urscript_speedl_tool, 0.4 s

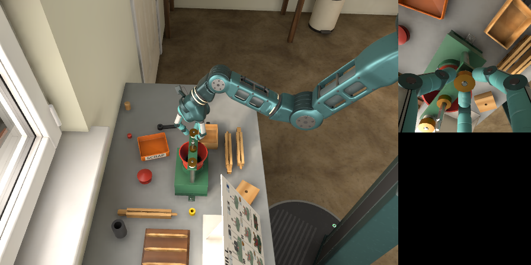R 3 850 695, 0 100 0, 100 0 7, 27, tips 0 -22 152, 18 10 153, -20 11 153. Base. Camera 1042, 2 78 63, 100 -3 0

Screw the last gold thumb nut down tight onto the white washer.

speedl(in_tool([0.002, -0.001, 0.002, 0.01, 0.01, -1.54]), a=5)
rq_move(190)
set_thumb([0.000, -0.016, 0.001])
set_index([0.015, 0.010, 0.001])
set_middle([-0.015, 0.009, 0.000])
set_base([0.000, 0.000, 0.000])
